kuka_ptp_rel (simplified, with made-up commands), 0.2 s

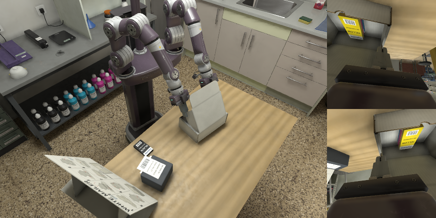R joints -19 -5 63 87 -78 10 90, 494 -83 142, 56 1 -83, -5 100 -3, 2. L joints -11 -12 71 84 -70 7 80, 491 130 141, 56 1 -83, -1 100 0, 2. Torso joints 743. Base. Camera 1009 -612 993, -54 40 -74, 61 79 -1

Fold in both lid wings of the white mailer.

R: PTP_REL {A1 -0.10, A2 0.03, A3 -0.04, A4 0.00, A5 -0.01, A6 0.10, A7 -0.09}
R: GRIP(24.2)
L: GRIP(0.0)
